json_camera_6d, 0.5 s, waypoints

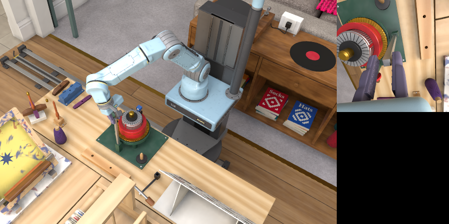R -234 37 1483, 23 74 63, -57 63 -53, 22. Base. Camera 1423, 4 -63 -77
{"arm": {"position": [-0.234, 0.037, 1.483], "rotation": [0.789, 0.233, -0.569, -0.568, 0.629, -0.531], "gripper": 0.022}, "base": [0.000, 0.000, 0.000]}

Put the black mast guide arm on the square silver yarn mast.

{"arm": {"position": [-0.243, 0.018, 1.463], "rotation": [0.789, 0.234, -0.568, -0.568, 0.630, -0.529], "gripper": 0.022}, "base": [0.000, 0.000, 0.000]}
